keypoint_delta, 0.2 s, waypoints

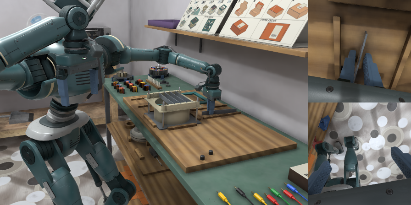R -206 233 734, 0 100 0, -45 0 -89, 110. L 284 489 1284, 0 100 0, -24 0 97, 16. Base. Camera 1333, 0 33 95, 100 -1 0

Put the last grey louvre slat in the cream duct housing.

L500500500503500486497499514 B500500500
